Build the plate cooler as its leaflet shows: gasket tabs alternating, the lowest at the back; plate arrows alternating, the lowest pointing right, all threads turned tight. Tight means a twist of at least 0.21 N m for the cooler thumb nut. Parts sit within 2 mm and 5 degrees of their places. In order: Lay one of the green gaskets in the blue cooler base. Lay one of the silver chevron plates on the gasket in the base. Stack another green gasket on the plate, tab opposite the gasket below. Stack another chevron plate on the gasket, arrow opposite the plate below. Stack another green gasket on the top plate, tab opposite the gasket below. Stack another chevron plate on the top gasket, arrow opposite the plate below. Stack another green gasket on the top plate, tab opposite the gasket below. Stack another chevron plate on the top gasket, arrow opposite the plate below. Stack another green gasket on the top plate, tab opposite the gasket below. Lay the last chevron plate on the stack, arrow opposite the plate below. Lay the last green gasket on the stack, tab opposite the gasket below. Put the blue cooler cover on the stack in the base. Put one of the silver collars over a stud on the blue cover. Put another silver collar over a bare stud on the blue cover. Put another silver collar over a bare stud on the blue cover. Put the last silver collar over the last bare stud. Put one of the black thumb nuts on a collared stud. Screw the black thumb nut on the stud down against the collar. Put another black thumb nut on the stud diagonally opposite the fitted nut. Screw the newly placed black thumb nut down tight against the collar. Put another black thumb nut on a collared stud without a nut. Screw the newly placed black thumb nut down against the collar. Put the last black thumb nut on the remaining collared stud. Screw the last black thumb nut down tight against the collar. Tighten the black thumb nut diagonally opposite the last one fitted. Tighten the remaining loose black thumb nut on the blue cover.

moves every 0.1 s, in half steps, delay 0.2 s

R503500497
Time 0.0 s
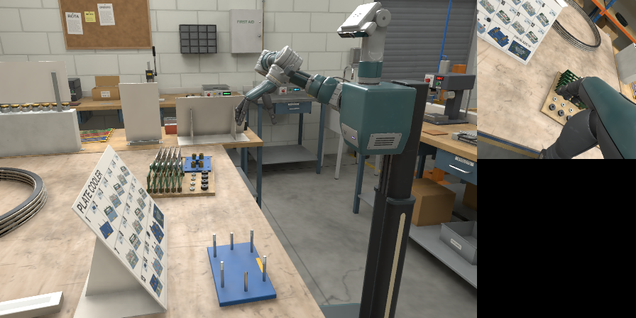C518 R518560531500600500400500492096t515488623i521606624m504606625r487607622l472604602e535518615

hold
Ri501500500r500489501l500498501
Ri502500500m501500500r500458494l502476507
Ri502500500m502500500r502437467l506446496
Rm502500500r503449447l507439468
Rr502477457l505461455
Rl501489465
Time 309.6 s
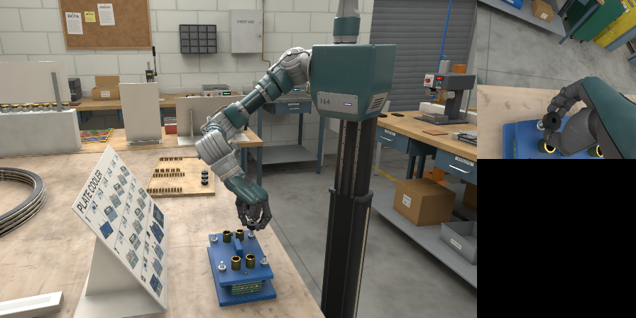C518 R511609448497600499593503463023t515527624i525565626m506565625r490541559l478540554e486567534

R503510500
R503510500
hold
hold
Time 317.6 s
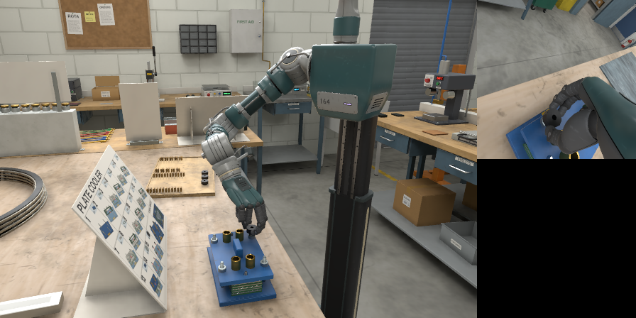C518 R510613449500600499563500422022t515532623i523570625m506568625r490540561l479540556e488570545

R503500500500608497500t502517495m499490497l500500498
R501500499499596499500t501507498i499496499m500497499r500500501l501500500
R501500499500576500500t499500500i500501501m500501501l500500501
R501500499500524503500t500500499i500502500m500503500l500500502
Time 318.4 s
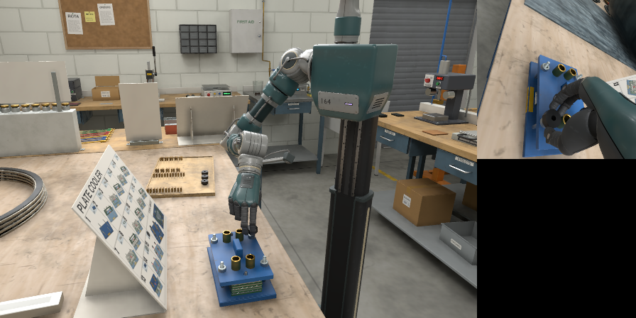C518 R511613449499600499486499401026t516529623i524572625m506570625r491540560l478540555e501583552

R503496497499392501500i500497500
R504496496499390501500i500496500
R503496497499392501500t499498501i499500500m500499501r499500506l500499505
R504496499499404501500t499500501i500501500m500496501
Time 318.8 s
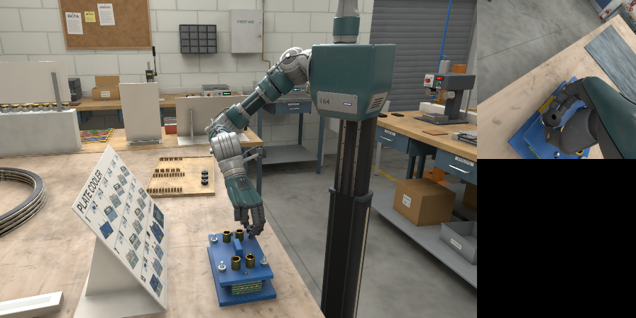C518 R510613449499600500557500418025t516530623i524571625m506569625r491540560l478540555e489571549

R504498499500420500500
R504498502500450500500t501505499i500495500m500498499r500501501l501500500
R503498503500478500500t501513496i499491498m500495497r500500497l501500497
R503500503t500519493i499489497m500492496
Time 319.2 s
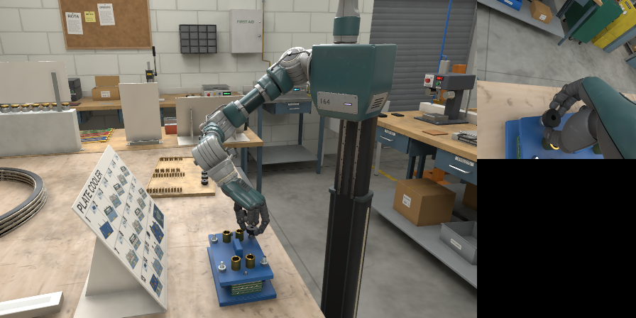C518 R510613448499600499595500467026t516529625i524572625m506567626r490540566l478539560e486566535

Rt500520493i499489497m500490496r500500497
R504498502500502500500t501521492i498489497m500489495r500500497l501501497
R503498503500522500500
R503496503501550499500i498489497r500500497
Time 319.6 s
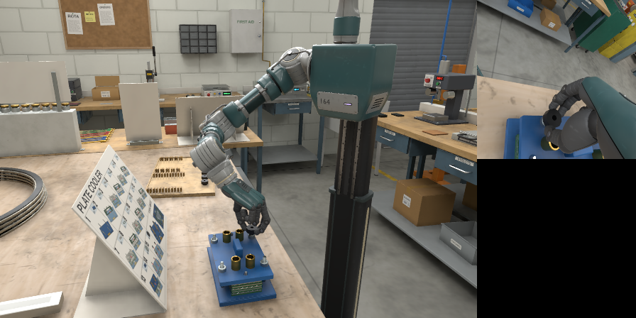C518 R510613448500600498596500472021t516532624i524569625m506567625r490540563l479539557e486565533

R501496501501578499500m500489496r500501497l500500498
R501498501500596497500
R501496501499606499500r500501497l500500498e520526571
R503498500499608499500e546552558
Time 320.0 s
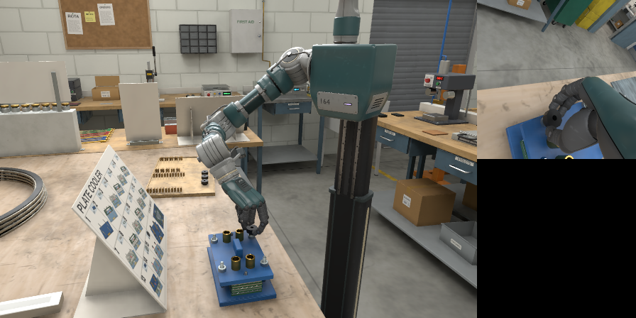C518 R510613449499600500578500437021t514533623i524570625m506567625r490540559l479540554e486567540

R503498500499610499500e564566539
R503498500499608499500t502518493m500490496r500501499l500501499
R500498500499598499500t501508498i499495499m500495499
R500498500499580499500t499500500i500501500m500501500r500500501l500500501
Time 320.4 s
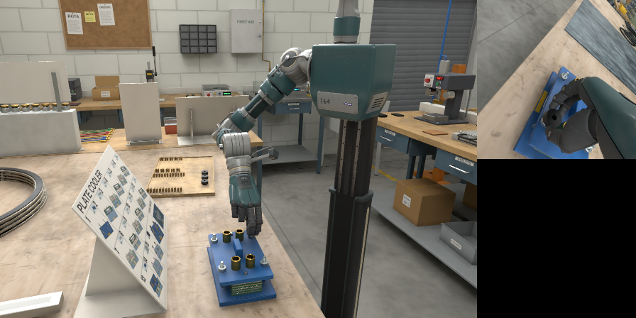C518 R511613449500600499512499401021t515533623i524570625m506567625r490541557l479540552e494577552

R499498499500534500500t500499500r500499501l500499501
R499498499500478503500t500499500i500502500m500503500
R499500499500430503500i500502500
R500500497500404503500i500501500
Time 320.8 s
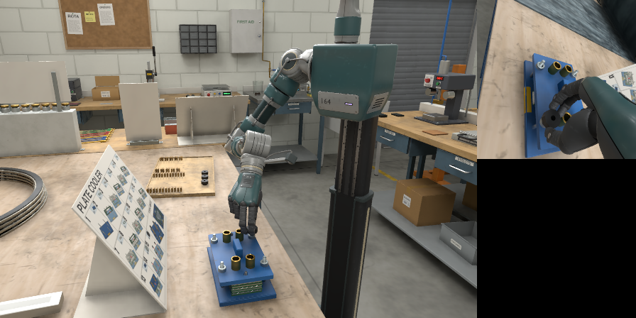C518 R511612449500600499472499404024t515530624i524571625m506567625r490541558l478540553e505585552

R500498497500394503500t499501499m499500500
R503496497499390501500t500498500i500499500m500499500r500500501l501500501e449448466
R504496499499390501500t500496500i500498500m500499500r500500504l500500503
R506496497499390501500t500497501i499500500m501500500l501499504
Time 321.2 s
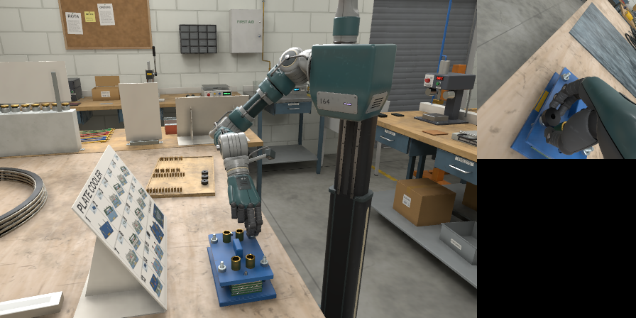C518 R510613449499600500537500407026t515530623i524572625m506570625r490541558l478540553e492575551

R504496499499400501500t500500501r500500507l500499506
R504498499499416499500t501506499i499497499m500497499r500500504l501500504
R506498500499460499500t501515496i499493499m499493498r499500500l500501500
R504498502500516500500t502522492i499489497m499489496r500500497l501500497
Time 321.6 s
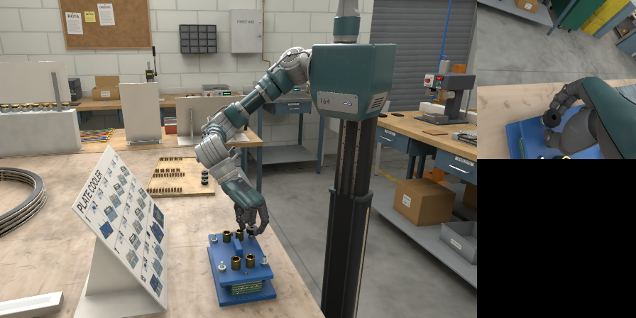C518 R510612448499600499590500456029t515527624i523572625m507569625r490540564l479539558e487568539

R501498504501566499500t502520493i499490498m500490497r500500497l501500497
R503498503500592497500t502513496i500493499m500493498r500500497l501501498
R503498503500606497500t503515495i499491498m500492497r500500497l500500498
R504498502500610497500t503517494i499490498m500490497l500500498
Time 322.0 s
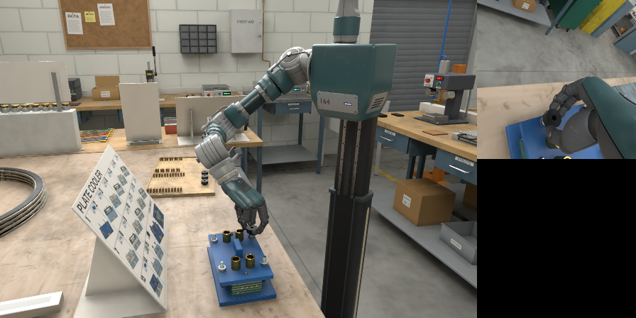C518 R510613448500600499581500441020t514533623i523570625m506567624r490540562l479539556e487568539

R503498500500610497500t504519493i498488497m500489496r500501497l500500498e541544544
R503500500499610499500t504520493m500488496l500501498
R503500500499602499500t501511497i499494499m500494498r500500499l500500499
R503500500500586500500t499500500i500501500m500501500r500499501l500499501
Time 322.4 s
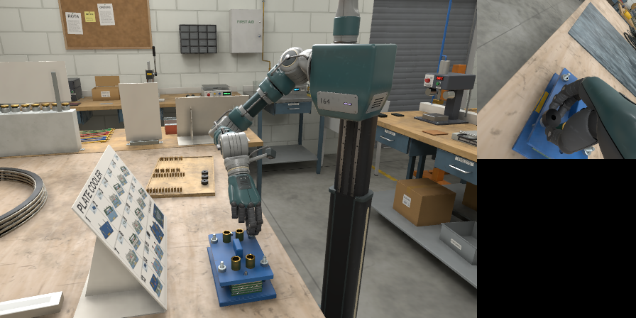C518 R511613449500600499507499400020t516533623i524569625m507566624r490541558l479540553e495577553

Rt499500500m500502500l500500501
R500500497500490503500t499499500i500502500m500502500l500500501
R499498499500440503500i500502500m500502500r500500501
R499498499500410503500i500501500
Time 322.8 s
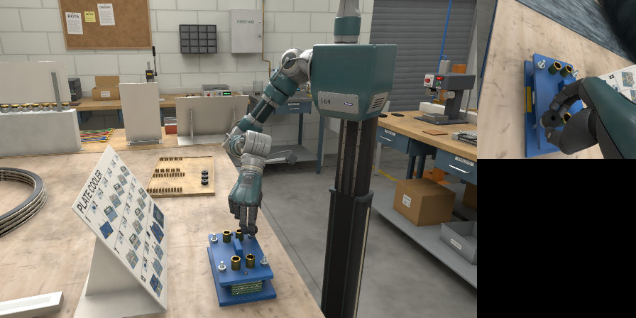C518 R511612449500600499471499404023t514530624i524570625m507567624r490540559l478540554e503584551

R500498497499396501500t500501499i500499500
R502496496499390501500e446446471
R503496497499390501500i500497500m500499500
R506496497499390501500
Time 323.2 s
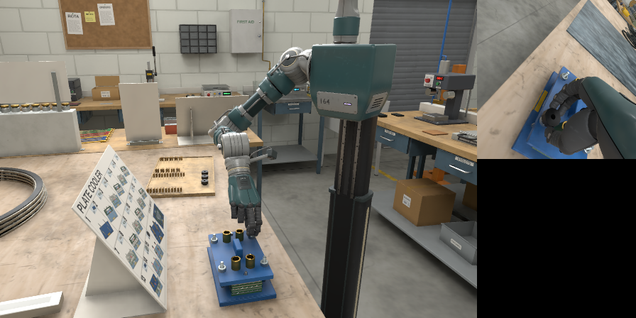C518 R510613449499600500534500406025t515530623i524572625m507569625r490540560l478540554e491574552

R506496497499398501500t500500502i500501500m500496501r500500506l501499506
R506498500499412501500t501499501i500498500m500499500
R504498502500450500500t501509498i499493499m499496499r499501503l500500502
R503498503501506499500t501515495i499490498m499494497r500500497l500500497
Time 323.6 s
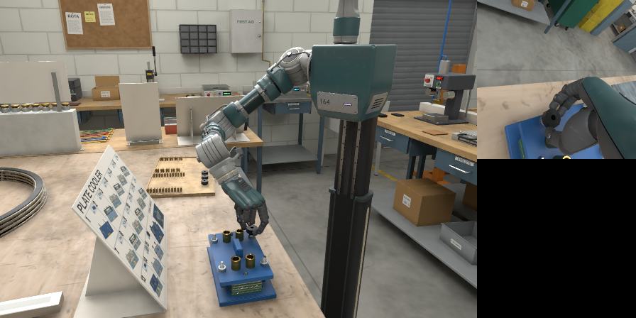C518 R510612448499600498589500454025t515530624i524572625m507567625r491540563l479539557e486567539

R503498503501556499500t500511497i499493499m500495498r500500497l501500497
R503498503499588499500t501512496i499492498m500494498r500500497l501501497
R503498503499604499500t503514495i499491498m500493497r500500497l501501498
R501498501500610497500t504517494i499490497m500491496l500500498e537544566
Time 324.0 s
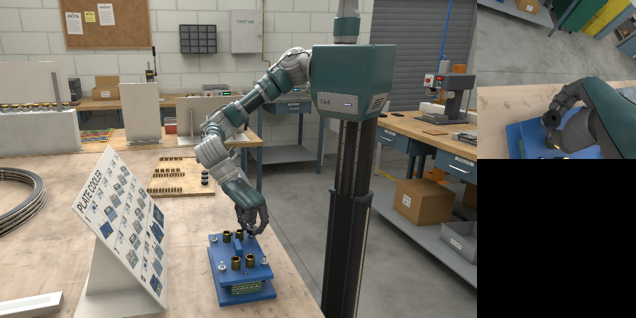C518 R510613448499600499583500444021t514532623i524570625m506567625r490540562l479539556e485567538

R503498500500610497500t505518493i498489497m500490496r500501497l500500498e556560549
R503498500499610499500t504520493i498486497m500488496l500500498
R503498500499604499500t502512496i499492498m500493498r500500499
R503500500499590499500t500502500i500499500m500499500r500499501l500500501
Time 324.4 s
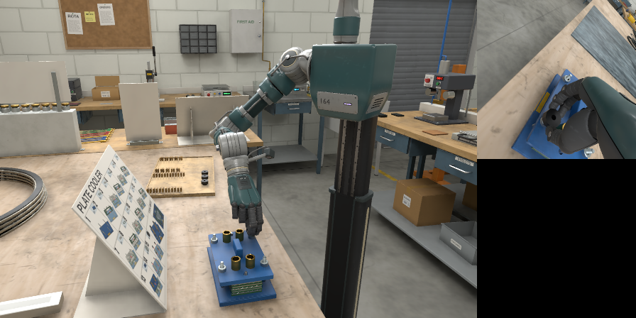C518 R511613449500600500521500402020t515533623i524570625m506566624r490541559l479540553e492575551

R501500499500558500500t499500500i500501500m500502500
R500498500500502503500t499499500i500502500m500503500
R499498499500448503500i500502500
R500498497500414503500
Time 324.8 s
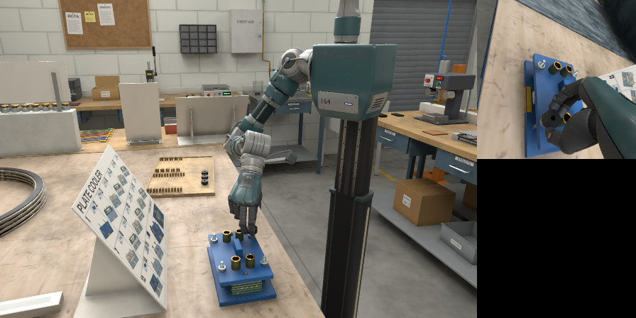C518 R511612449500600499470499405023t513531624i524570625m506567624r491540559l479540554e504585551

R500498497499398501500
R502496496499392501500t500501499m500499500e444444476
R503496497499390501500
R506496497499390501500
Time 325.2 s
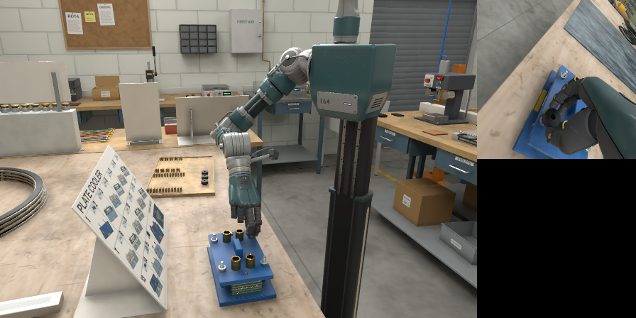C518 R510613449499600500530500405025t514530623i524572625m506569624r491540559l479540554e493575552

R506496497499394501500t501499502m500501501r500500507l500499506
R506498500499408501500t501502500i499496499m500498500r500500506l500499505
R504498502500438500500t502512497i499491498m500494498r499501502l500500502
R504498502499496499500t503521492i498488497m500489496r500500497l501501497
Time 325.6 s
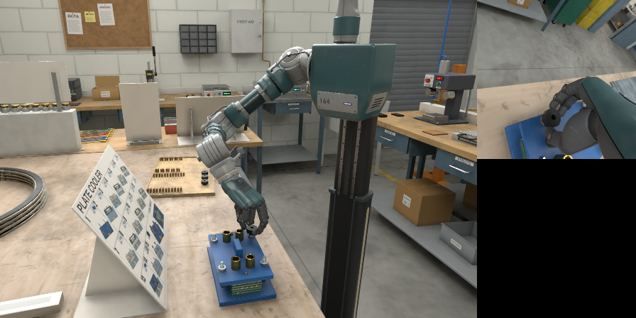C518 R510613448499600499587501451026t514530624i524572625m506569625r491539563l478539557e486568540

R503498503500548497500t501516494i499491498m500491496r500500497
R503498503500582497500t501514496i499493499m500492498r500500497
R503498503501600499500t502515495i499492498m500491497r500500497l500501498
R504498502500608497500t502518494i499490498m500489496l500500498
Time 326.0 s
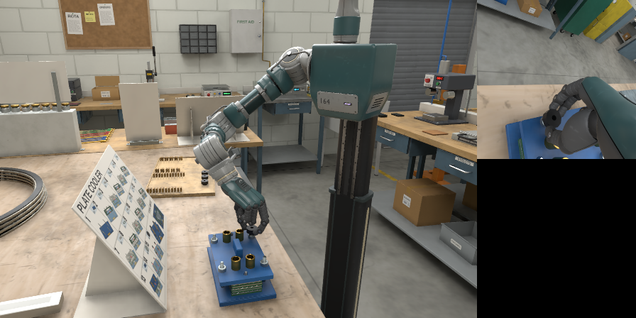C518 R510613448500600499585500447022t515532623i524569625m506568625r490540562l479540556e486567538

R503498500499610499500t502521492i499488497m500487495r500501497l500501498e534538553
R503498500499608499500l500501498
R503500500499606499500t502515495i498492498m499491497r500500499l500500499
R503500500499592499500t500504499i499498500m500498500r500499501l500499501
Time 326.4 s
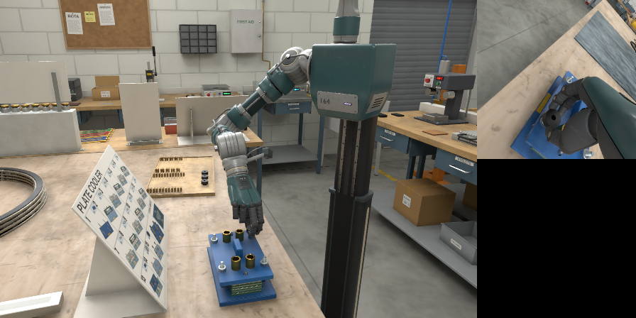C518 R511613449499600499526500403021t515532623i525569625m507567625r490540558l479540553e490572551

R501498499499574499500t500499500i500501500m500501500
R500500500500542500500t500499500i500502500m500502500
R500500500t500499500m500502500
hold
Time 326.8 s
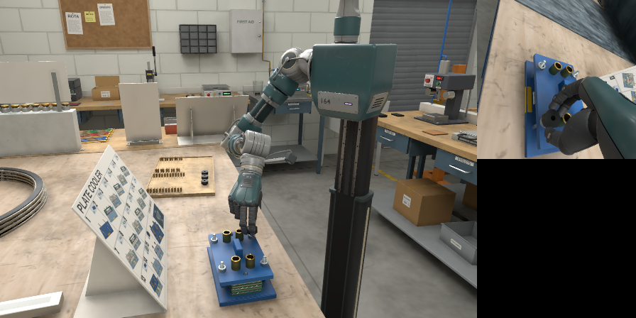C518 R511612449500600498467499406025t515529624i524570625m507568625r490540559l478540554e502583552

Rt500501500
R499498499500494503500
R500498497500472503500m499501500
R500498497500444503500
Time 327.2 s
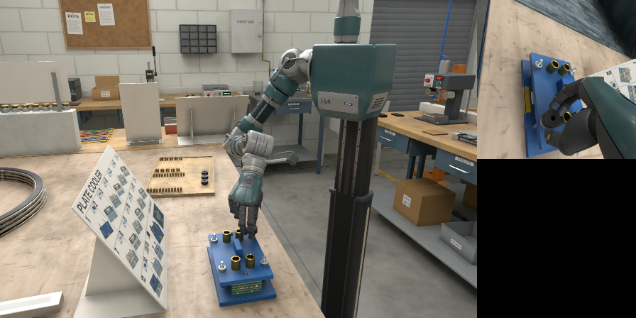C518 R511612449500600499465499406026t514529624i524571625m507569625r490540559l478540554e503584551

R500498497499418501500t501502499i500498500
R500496497499402501500i500497500
R502496496499394501500t500500499m500499500e443442477
R502496496499390501500
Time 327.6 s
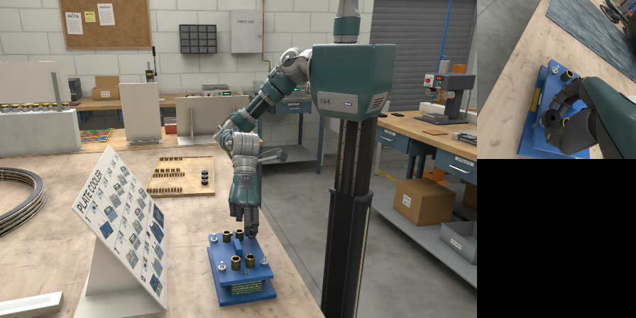C518 R510613449499600499518500402025t515530623i524571625m506570625r490540559l478540554e492574552

R504496499499390501500t499500500
R504496499499394501500t500498502i500499500m500498501r500501507l501499506
R506498500499406501500t500500502i500499500m500496501
R503498500500430500500t500501501m500498500
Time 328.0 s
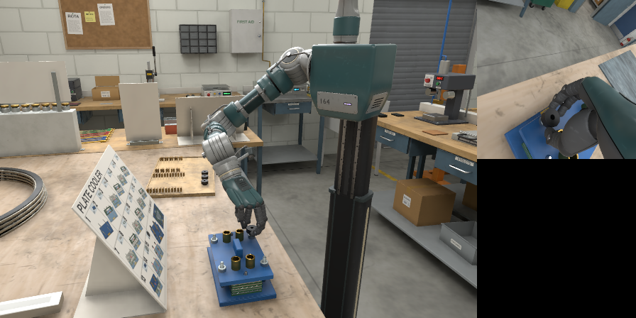C518 R510613448499600499575500434026t515529623i524571626m506569625r490540559l478540554e486568545

R503498500500484500500t501506498i499495499m500496498r499500501l500501500
R501498501501538499500t501515495i499491498m500492496r499500497l500500498
R501498504500578497500t501522492i498487497m500489495
R503498503500598497500t502518494i498490497m500491496r500500497l501500497
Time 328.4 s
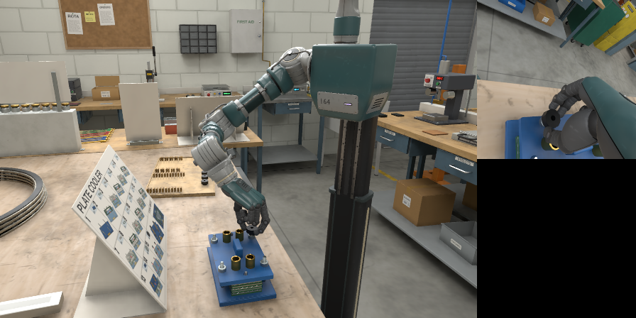C518 R510613448499600499592500461023t516530624i524569625m506567625r490540566l479539559e485565534

R504498502500608497500t503519493i498488497m500489496r500500497e532542569
R504498502500612497500l501501497e549558555
R504498502499612499500r500500497
R504498499499608499500t502515495i499490498m500492497
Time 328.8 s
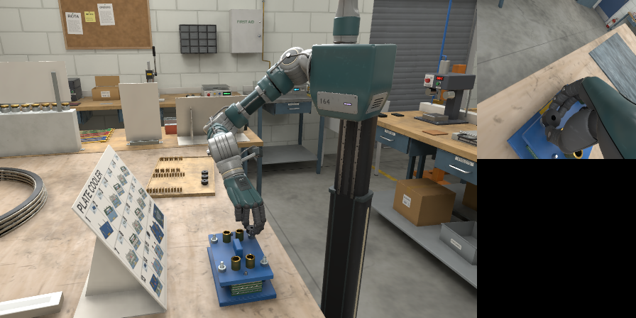C518 R510613449500600499546500411020t515532623i524569625m506566625r490540561l479539556e488570548

R504498499499594499500t500506498i499496499m500497499r500501500l500500501
R501498499499576499500t499500500i500501500m500501500r500500502
R501498499500524500500t500499500i500502500m500502500
R500498497500468503500t500499500i500503500m500502500
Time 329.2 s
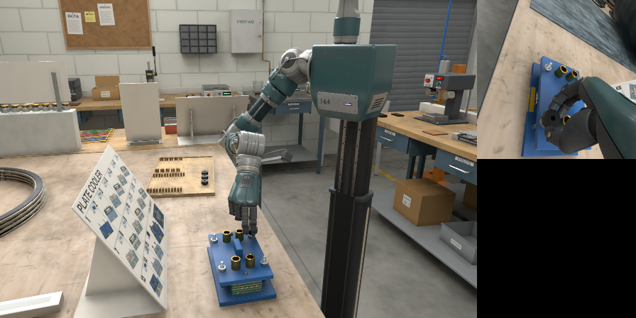C518 R511612449500600499478499403021t515531623i524569625m506566625r490541560l479540555e500582552

R499500499498426504500m500502500
R500498497500404503500i500501500e438442501
R500496497500394503500i500498500
R502496496499390501500t500499500
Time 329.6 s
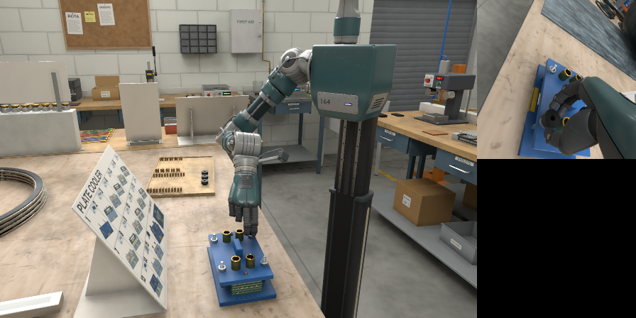C518 R510613449499600499504499400026t515529624i524572625m506569625r490540562l479540556e497580553

R503498497499390501500i500497500
R504498499499392501500t500498501i500499500m500499500r500500505l500499504
R507498499499404501500t500502501m500496500
R506498500500422500500i500499500
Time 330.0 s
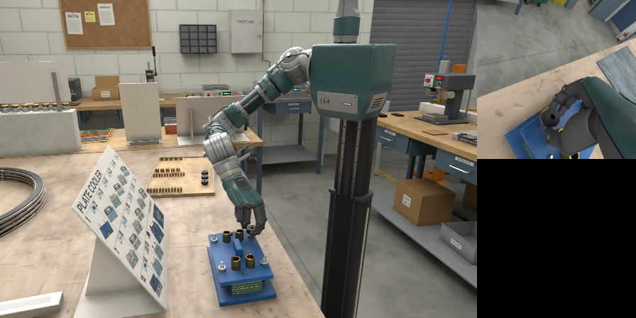C518 R510613448499600499573500431027t515528624i524571626m506569625r490540562l479540556e487569545

R504498502500472500500t500501500i499497500m500500499r500500501
R503498503501528499500t500507498i499494499m500497499r500500498l500501499
R501498504501572499500t500515495i499490498m500494498r500500497l501500497
R501498501500596497500t502519493i499489497m500491497r500500497l501500497
